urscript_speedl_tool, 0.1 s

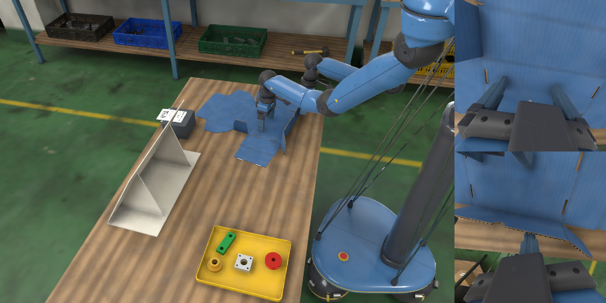R 296 966 1268, -10 98 -18, 15 19 97, 0. L 133 1012 1257, 0 100 0, 49 0 87, 94. Base. Camera 1027, -3 69 73, 100 4 0

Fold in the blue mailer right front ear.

speedl(in_tool([-0.067, 0.154, 0.021, 0.14, 0.07, 0.53]), a=5) # right
rq_move(255) # right
speedl(in_tool([0.000, 0.000, 0.000, 0.00, 0.00, 0.00]), a=5) # left
rq_move(0) # left
set_base([0.000, 0.000, 0.00])
